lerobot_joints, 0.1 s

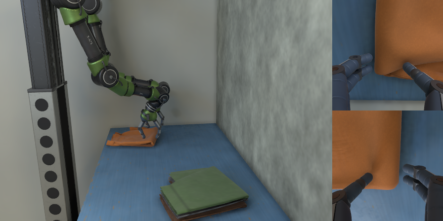R joints -37 16 57 25 -102 40, 382 60 852, 3 0 -100, 100 -8 3, 54, tips 0 -36 146, 12 35 147, -12 36 147. L joints 4 3 74 -6 -115 -9, 401 251 852, 3 0 -100, -100 8 -3, 55, tips 0 36 145, 12 -35 146, -12 -35 146. Torso joints 823. Base. Camera 452 -1599 1408, 1 97 -24, 100 -2 -3
{"right_j1.pos": -37.1, "right_j2.pos": 16.1, "right_j3.pos": 56.8, "right_j4.pos": 24.8, "right_j5.pos": -102.1, "right_j6.pos": 40.4, "right_grip.pos": 43, "right_thumb_x.pos": 0.0, "right_thumb_y.pos": -36.1, "right_thumb_z.pos": 145.8, "right_index_x.pos": 11.5, "right_index_y.pos": 35.5, "right_index_z.pos": 147.0, "right_middle_x.pos": -11.5, "right_middle_y.pos": 35.5, "right_middle_z.pos": 146.9, "left_j1.pos": 3.6, "left_j2.pos": 3.2, "left_j3.pos": 73.8, "left_j4.pos": -5.8, "left_j5.pos": -114.7, "left_j6.pos": -8.7, "left_grip.pos": 43, "left_thumb_x.pos": 0.0, "left_thumb_y.pos": 36.4, "left_thumb_z.pos": 145.3, "left_index_x.pos": 11.5, "left_index_y.pos": -35.3, "left_index_z.pos": 146.4, "left_middle_x.pos": -11.5, "left_middle_y.pos": -35.5, "left_middle_z.pos": 146.4, "t1.pos": 822.5, "forward.pos": 0.0, "left.pos": 0.0, "turn_left.pos": 0.0}

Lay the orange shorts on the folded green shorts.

{"right_j1.pos": -35.7, "right_j2.pos": 20.3, "right_j3.pos": 47.2, "right_j4.pos": 26.3, "right_j5.pos": -101.2, "right_j6.pos": 37.4, "right_grip.pos": 44, "right_thumb_x.pos": 0.0, "right_thumb_y.pos": -36.3, "right_thumb_z.pos": 145.9, "right_index_x.pos": 11.5, "right_index_y.pos": 35.8, "right_index_z.pos": 147.0, "right_middle_x.pos": -11.5, "right_middle_y.pos": 35.9, "right_middle_z.pos": 146.9, "left_j1.pos": 3.0, "left_j2.pos": 7.3, "left_j3.pos": 65.6, "left_j4.pos": -5.5, "left_j5.pos": -114.9, "left_j6.pos": -8.0, "left_grip.pos": 44, "left_thumb_x.pos": 0.0, "left_thumb_y.pos": 37.0, "left_thumb_z.pos": 145.3, "left_index_x.pos": 11.5, "left_index_y.pos": -35.6, "left_index_z.pos": 146.4, "left_middle_x.pos": -11.5, "left_middle_y.pos": -35.8, "left_middle_z.pos": 146.4, "t1.pos": 822.5, "forward.pos": 0.0, "left.pos": 0.0, "turn_left.pos": 0.0}
